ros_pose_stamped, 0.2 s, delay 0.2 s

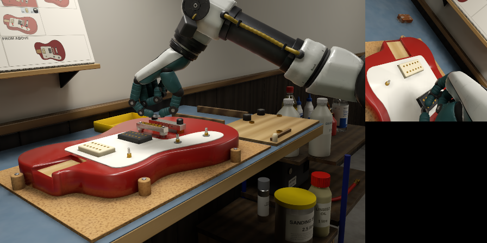R 588 -241 105, 0 0 -100, 100 8 0, 3, tips 18 33 107, 19 58 108, 7 45 64, -10 41 58, -22 41 52. Base. Camera 343 369 258, 29 -93 -24, -96 -29 -4
pose: {position: {x: 0.5878, y: -0.2409, z: 0.1048}, orientation: {x: 0.679, y: 0.734, z: -0.002, w: 0.001}}
gripper: {position: 0.0035}
thumb: {thumb_x: 0.0177, thumb_y: 0.0330, thumb_z: 0.1065}
index: {index_x: 0.0186, index_y: 0.0585, index_z: 0.1077}
middle: {middle_x: 0.0068, middle_y: 0.0446, middle_z: 0.0642}
ring: {ring_x: -0.0103, ring_y: 0.0413, ring_z: 0.0577}
little: {little_x: -0.0218, little_y: 0.0412, little_z: 0.0520}
base: {forward: 0.0000, left: 0.0000, turn_left: 0.000}

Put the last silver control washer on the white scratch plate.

pose: {position: {x: 0.6102, y: -0.1722, z: 0.0929}, orientation: {x: 0.622, y: 0.783, z: -0.002, w: 0.000}}
gripper: {position: 0.0000}
thumb: {thumb_x: 0.0177, thumb_y: 0.0360, thumb_z: 0.1049}
index: {index_x: 0.0193, index_y: 0.0542, index_z: 0.1057}
ring: {ring_x: -0.0105, ring_y: 0.0415, ring_z: 0.0576}
little: {little_x: -0.0212, little_y: 0.0403, little_z: 0.0525}
base: {forward: -0.0001, left: 0.0001, turn_left: 0.000}
